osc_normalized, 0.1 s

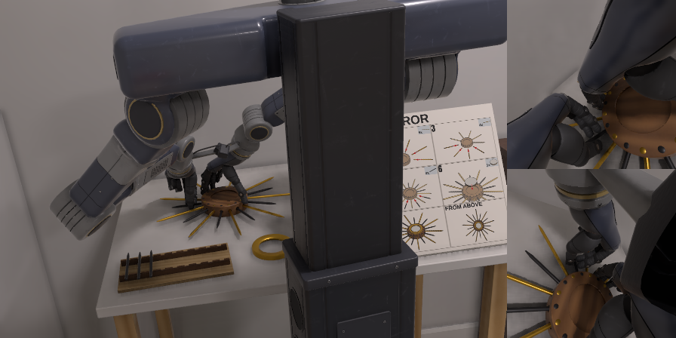R 543 83 831, 0 1 -100, 74 68 0, 96, tips 15 -17 120, 21 112 121, 4 111 123, -12 105 122, -28 101 104. L 556 168 822, 0 3 -100, -99 10 0, 8, tips 15 -35 124, 23 -58 126, 7 -58 125, -10 -43 56, -22 -42 51. Base. Camera -773 248 1479, 90 -17 -40, -22 -97 -9

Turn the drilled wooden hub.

[0.000, 0.000, 0.000, 0.000, 0.000, 0.000, -1.00, 0.000, 0.000, 0.000, 0.000, 0.000, 0.000, 0.000, 0.000, 0.000, 0.000, 0.000, 0.000, 0.000, 0.000, 0.000, 0.000, 0.000, 0.000, 0.000, 0.000, 0.000, 0.79, 0.000, -0.006, -0.001, 0.000, 0.000, 0.000, 0.000, 0.000, 0.000, 0.003, 0.010, 0.025, 0.002, 0.006, 0.016, 0.000, 0.000, 0.000]
